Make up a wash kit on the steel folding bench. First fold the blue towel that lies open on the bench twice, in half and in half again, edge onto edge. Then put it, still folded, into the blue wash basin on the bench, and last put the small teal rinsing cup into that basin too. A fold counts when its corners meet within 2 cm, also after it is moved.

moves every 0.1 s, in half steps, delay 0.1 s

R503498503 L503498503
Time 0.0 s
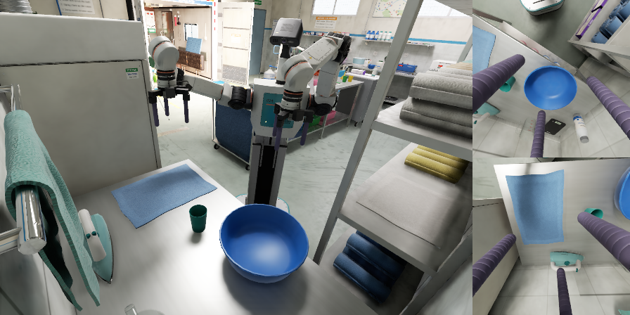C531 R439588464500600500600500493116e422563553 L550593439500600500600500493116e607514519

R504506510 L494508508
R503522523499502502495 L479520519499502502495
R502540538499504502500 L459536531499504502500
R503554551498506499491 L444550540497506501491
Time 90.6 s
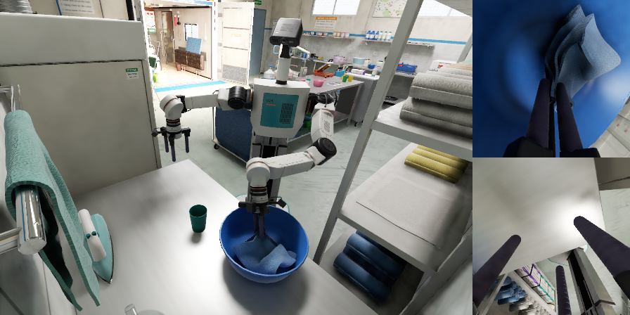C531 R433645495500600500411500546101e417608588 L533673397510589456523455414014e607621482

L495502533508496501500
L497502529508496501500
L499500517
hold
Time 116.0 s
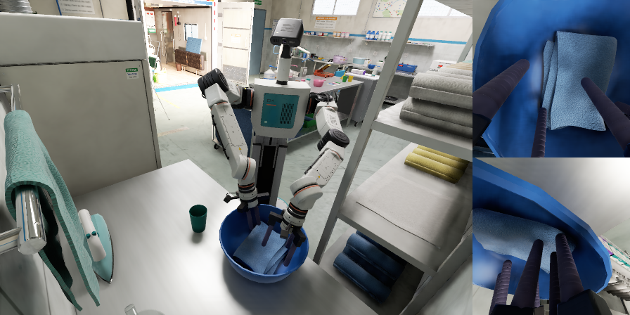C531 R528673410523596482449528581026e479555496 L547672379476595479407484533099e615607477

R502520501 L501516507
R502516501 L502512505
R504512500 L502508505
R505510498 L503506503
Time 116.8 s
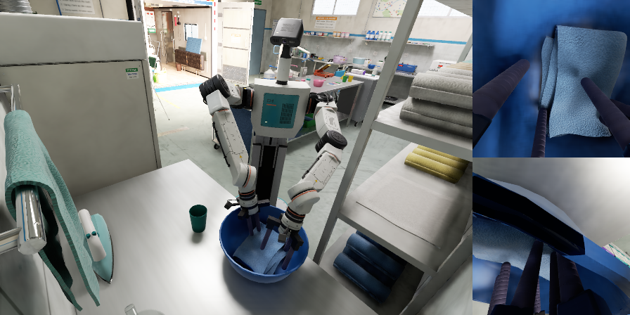C531 R529680409523596482449527581026e481560493 L547677380476595479407484533098e613610478

L505502504500500500503
hold
hold
L503502503497500501500
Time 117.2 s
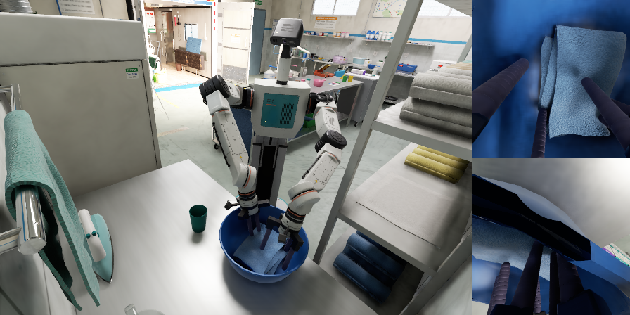C531 R529680409523596482449527581026e481560493 L547677380476595479407484533100e613610478

hold
hold
R502496501497500497500 L502504505
R502494501495500496500 L501504507
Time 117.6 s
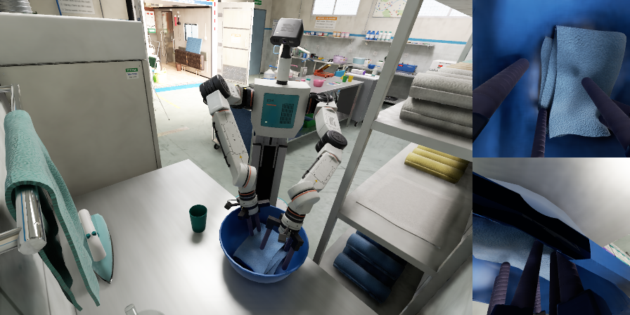C531 R529680409523596482449528581026e481560493 L547677380476595478407484533101e613610478

R501494503497500497500 L500504511
L496504514
L496502514
L495502513
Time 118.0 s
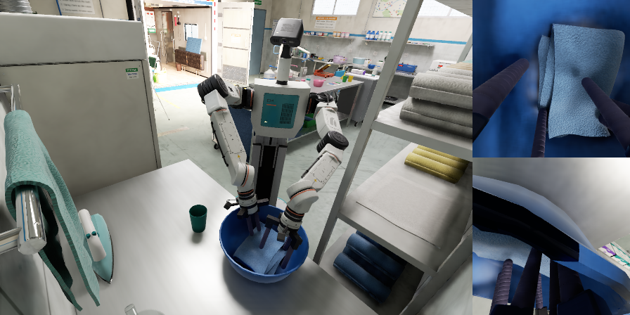C531 R529680409525595480449530581026e479560494 L546677381476595478407484533101e615610478

L493504512
L492502514
hold
hold
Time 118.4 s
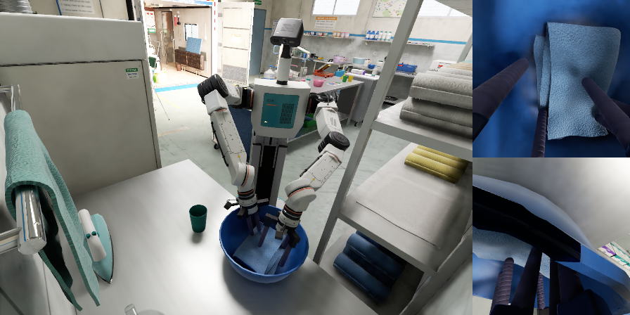C531 R529680409525595480449530581026e479560494 L545677382476595478407484533101e616611478

hold
R502478501
R501458503
R501446503 L500502506
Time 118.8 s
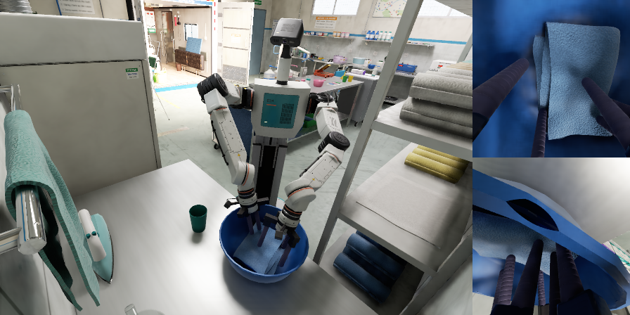C531 R529677409525595480449531581026e479559494 L545677383476595478407484533101e617611478

R501444503
R502442501 L500494504
R499442502 L500484504499498502497
R497440503e501474513 L500466504501498503500
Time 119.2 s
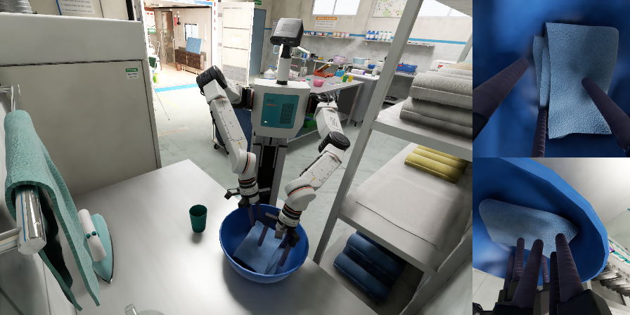C531 R529665409525595480449531581026e477552497 L545676383476595478407484533101e617611478

R489438506 L503452508504496502487
R463448511 L509460519508486501500e503490499
R435460516 L515482530514474504489e512504498
R421470519 L516494535518470503500e511504500
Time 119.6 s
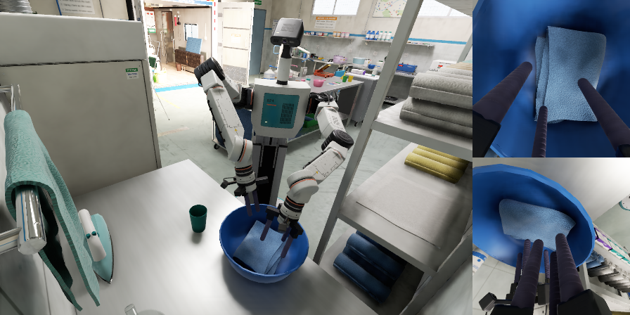C531 R525654410525595480449531581026e475545502 L545669384476595480405482527088e619608477

R417474517 L516496535518468503490e510500498
R420474521500500500500 L515496532518470503500e506502500
R423472522 L517498531516472502492
R431470521 L514500530516474502500
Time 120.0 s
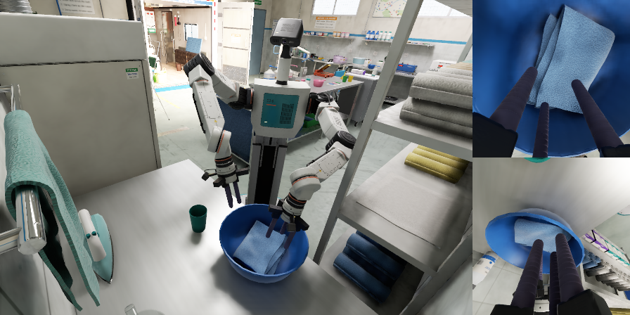C531 R507648413526594480450531581026e463543511 L548669391478597487403478502067e625609477

R439472522 L514502523514476502494
R447476519 L514500519512478503500
R459480515 L510500517510484502500
R478486510 L506500511506492500500
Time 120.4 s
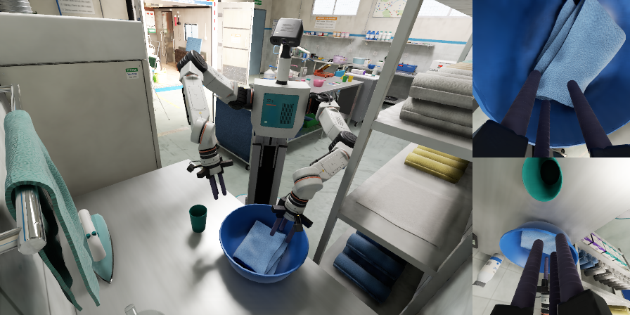C531 R492643417526594480450531581026e454542518 L551669396478597493405477481053e628609477

hold
hold
hold
hold
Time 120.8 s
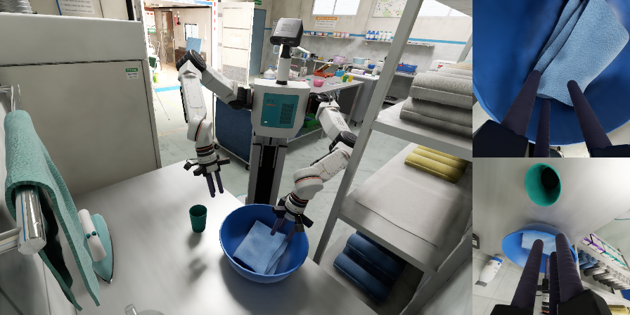C531 R489641418526595480449531581026e452541520 L551669397478597495405477477053e629609477

L502494496499500502522
L501492492499500502540
L500490489500500500540
L499492491500500500538
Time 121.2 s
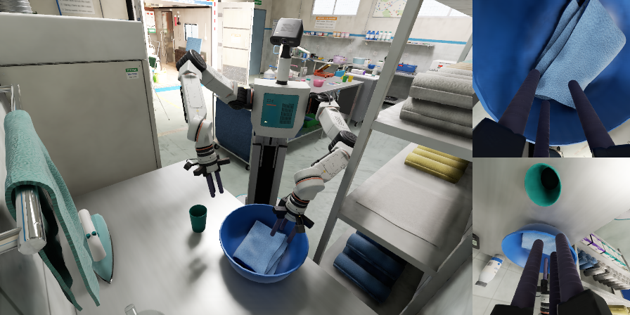C531 R489641418525595480449531581026e453541520 L551669395477597495406477477067e628608477

L500494496
hold
hold
hold
L503498503
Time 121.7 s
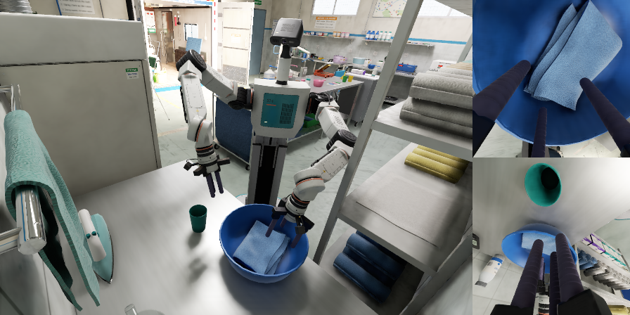C531 R489641418525595480449531581026e453541520 L551668394477597495406477477095e625607476

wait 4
L504498502
hold
hold
L501496503
hold
L503498503500498500488
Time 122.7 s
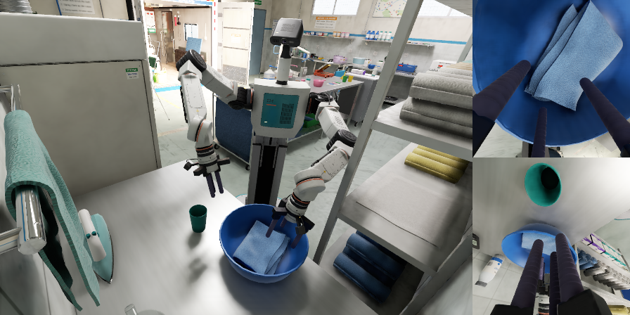C531 R489641418525595480449531581026e453541520 L551668394477597495406477477095e625607476

L509504510498490499500
L516512520498482499474e527520503
L519518521498478499500
L518518520500480500495
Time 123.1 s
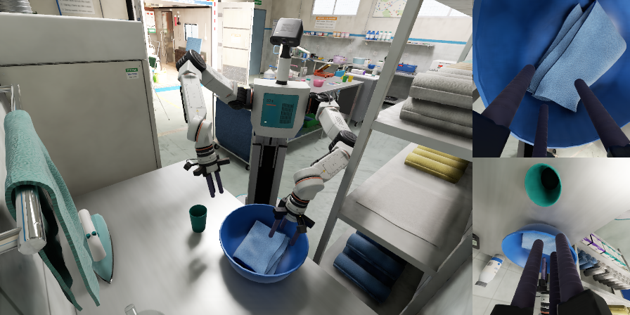C531 R489641418526595480449531581026e453541520 L552669395478597493407477472077e629609477

L511518515500486500500
L505520509500490500500
L501520503
L500518500501500498500
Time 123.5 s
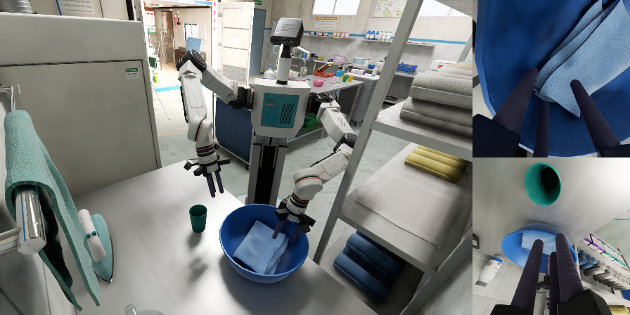C531 R490641418525595480449531581026e453541520 L554673398479597490411477460064e635612478

L500514500
L497512501
L500508500499502502500
L502506501
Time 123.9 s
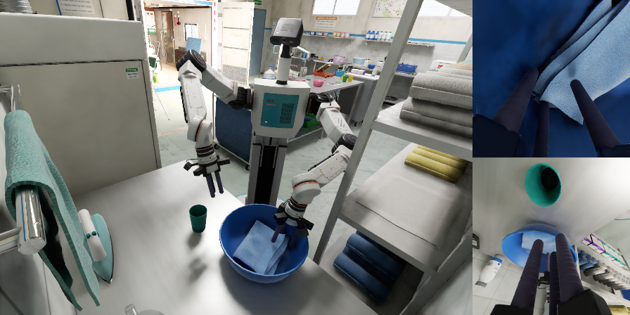C531 R489641418525595480449531581026e453541520 L554678398480598490411478459064e633613478

hold
L501500503
hold
hold
hold
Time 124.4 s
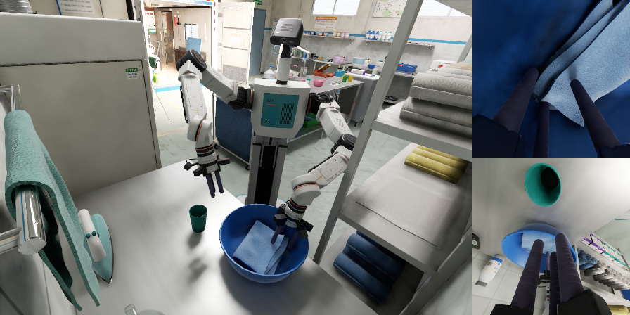C531 R489641418525595480449531581026e453541520 L554679398480597490411478460064e632613478

L504500506498496499493
L505502509497494501487e507510503
L506502511499494502500e510514506
L506502511499494502486
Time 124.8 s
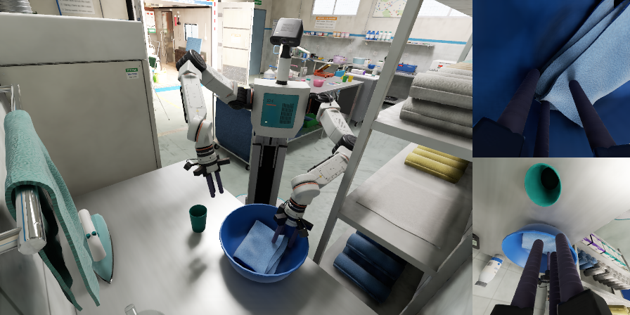C531 R489641418525595480449531581026e453541520 L554679398480597489412477458058e634614478

L505498509498492504500
L502498510498492504490
L504498510497494503500
L505498509497494503497
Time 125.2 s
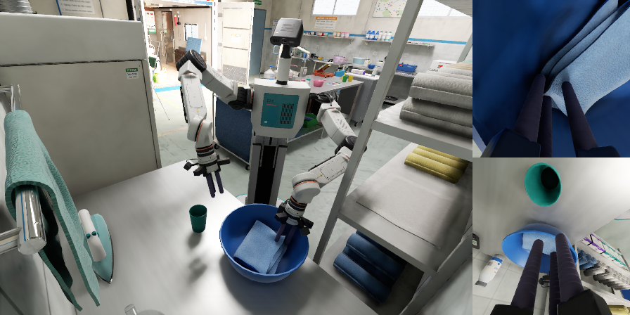C531 R489641418525595480449531581026e453541520 L554680400478597487415475453035e638615479

L503498508499494502500
L501498507499496502500
L502498505
hold
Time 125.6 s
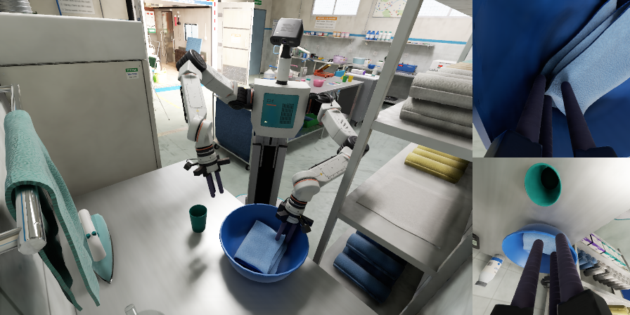C531 R489641418525595480449531581026e453541520 L555680401478596484418473450032e641616479

hold
L505498504499494502500
L505498504498490504493
L506500507498490506500
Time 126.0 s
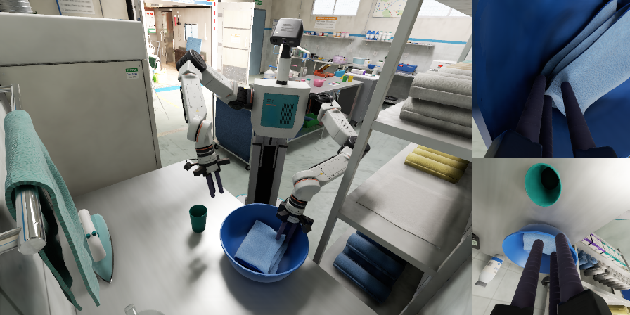C531 R489641418525595480449531581026e453541520 L555680401477596484419472449032e642616479

L503500508498492506490
L503498508498496506500
L501498507496498505500
hold
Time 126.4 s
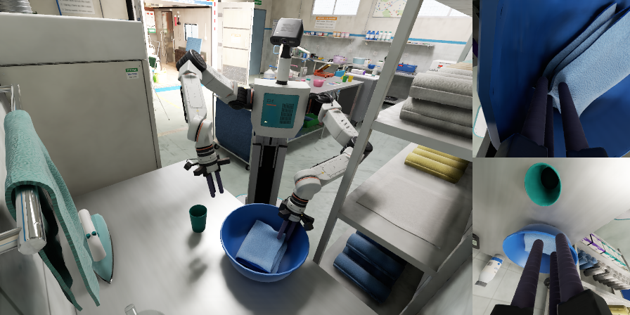C531 R489641418525595480449531581026e453541520 L555680403474594480423467445022e646616480

hold
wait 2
L502494501499502502504
L501488498499504502517
L499480497502506501500e484498496
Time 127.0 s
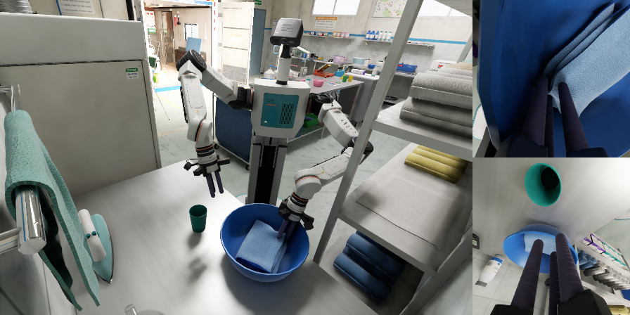C531 R489641418525595480449531581026e453541520 L555679403473594479423466446022e647617481

L496472498503508497540e476496494
L498464495505510493526
L498458490506510490535
L493454486506510490500
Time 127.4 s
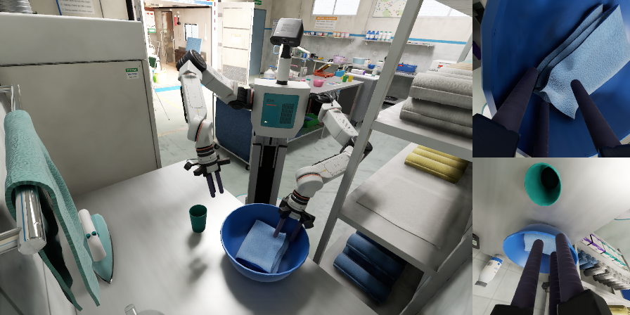C531 R489641418525595480449531581026e453541520 L555675402473595482420468449065e644615480

L489458485506508492500
L495472491
hold
hold
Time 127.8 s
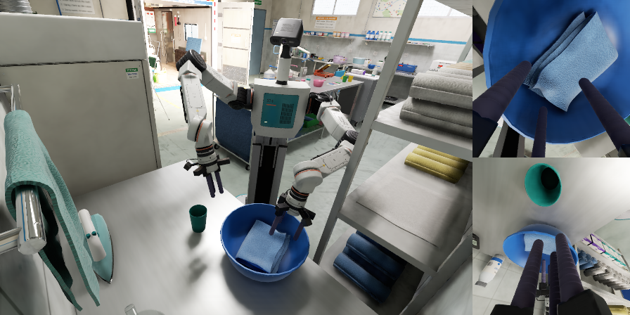C531 R489641418525595480449531581026e453541520 L552666398479597488415476453092e635608477

hold
R487502499502506505518 L502496496496506498500
R471508497505514509540 L501494492495510496503
R460512496506518511540e529496477 L505492489493514495500
